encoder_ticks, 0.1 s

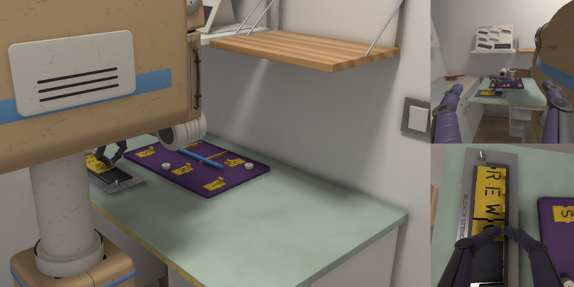R joints -2 5 -2 97 7 -69 87, 418 -322 38, 45 -10 -89, -2 -99 10, 1, tips 0 -9 146, 0 9 146. L joints -13 52 39 131 -66 50 152, 249 232 444, 12 -99 -7, -99 -12 2, 126, tips 0 75 146, 0 -74 147. Torso joints 724. Base. Camera -781 311 614, 70 -61 -37, -66 -75 -1
2029,2103,2022,3155,2122,1267,3033,1,0,-9,146,0,9,146,1902,2639,2491,3535,1301,2618,3779,126,0,75,146,0,-74,147,724,0,0,2048

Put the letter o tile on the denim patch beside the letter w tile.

2050,2049,2123,3136,2036,1245,3013,0,0,0,142,0,-4,140,1902,2639,2491,3535,1301,2618,3778,126,0,75,146,0,-74,147,724,0,0,2048
